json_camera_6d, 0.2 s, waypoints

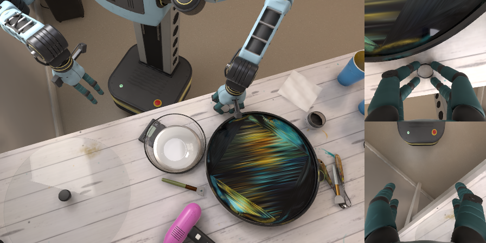R -329 -108 806, -4 35 93, 89 43 -12, 112, tips 19 -66 131, 19 66 131, -19 66 131, -19 -66 131. L 152 -53 880, -4 36 93, -99 9 -7, 19, tips 19 18 131, 19 -17 131, -19 -18 131, -19 19 131. Camera 812, 4 -36 -93
{"right": {"position": [-0.329, -0.108, 0.806], "rotation": [0.445, -0.831, 0.333, 0.894, 0.430, -0.124], "gripper": 0.112, "thumb": [0.019, -0.066, 0.131], "index": [0.019, 0.066, 0.131], "middle": [-0.019, 0.066, 0.131], "ring": [-0.019, -0.066, 0.131]}, "left": {"position": [0.152, -0.053, 0.880], "rotation": [0.105, 0.930, -0.353, -0.994, 0.085, -0.071], "gripper": 0.019, "thumb": [0.019, 0.018, 0.131], "index": [0.019, -0.017, 0.131], "middle": [-0.019, -0.018, 0.131], "ring": [-0.019, 0.019, 0.131]}}

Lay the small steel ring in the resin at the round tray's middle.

{"right": {"position": [-0.329, -0.108, 0.806], "rotation": [0.446, -0.831, 0.333, 0.894, 0.430, -0.125], "gripper": 0.112, "thumb": [0.019, -0.066, 0.131], "index": [0.019, 0.066, 0.131], "middle": [-0.019, 0.066, 0.131], "ring": [-0.019, -0.066, 0.131]}, "left": {"position": [0.152, -0.052, 0.881], "rotation": [0.104, 0.929, -0.354, -0.994, 0.084, -0.072], "gripper": 0.009, "thumb": [0.019, 0.013, 0.131], "index": [0.019, -0.011, 0.131], "middle": [-0.019, -0.012, 0.131], "ring": [-0.019, 0.014, 0.131]}}
